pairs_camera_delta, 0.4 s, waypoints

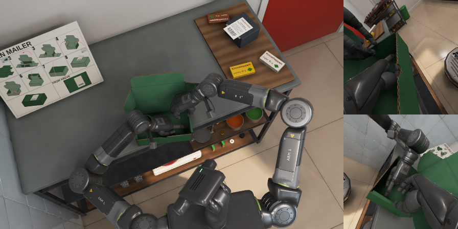R 48 1 1353, 3 41 91, -99 13 -2, 26, tips 15 26 125, 21 67 125, 4 67 125, -12 68 122, -27 70 110. L -32 85 1431, -2 44 90, -90 38 -21, 0, tips 32 -83 87, 31 -141 99, 5 -40 64, -10 -38 59, -22 -37 54. Base. Camera 2191, -4 -41 -91

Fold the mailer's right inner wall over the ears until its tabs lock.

R: position x=+1 y=+7 z=+15 rotation rx=-0.1 ry=+0.1 rz=+0.0 grip=+1 thumb thumb_x=+0 thumb_y=+0 thumb_z=+0 index index_x=+0 index_y=+0 index_z=+0 middle middle_x=+0 middle_y=+0 middle_z=+0 ring ring_x=+0 ring_y=+0 ring_z=+0 little little_x=+0 little_y=+0 little_z=+0 | L: position x=+0 y=+4 z=+3 rotation rx=-0.6 ry=-0.8 rz=+1.0 thumb thumb_x=+0 thumb_y=+0 thumb_z=+0 index index_x=-7 index_y=-3 index_z=-3 middle middle_x=+0 middle_y=+0 middle_z=+0 ring ring_x=+0 ring_y=+0 ring_z=+0 little little_x=+0 little_y=-1 little_z=+1 | base forward=+0 left=+0 turn_left=+0.0
